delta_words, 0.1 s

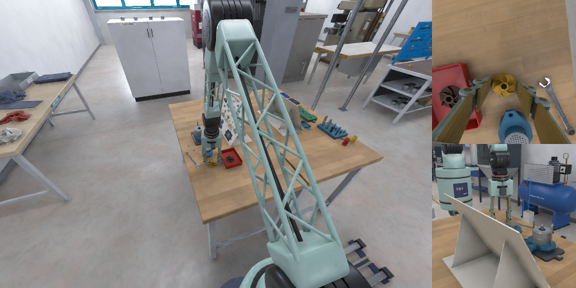R -25 829 754, 0 100 0, -100 0 2, 64. Camera 858, 0 66 75, 100 0 0

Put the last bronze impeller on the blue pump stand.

R right 0 close 21
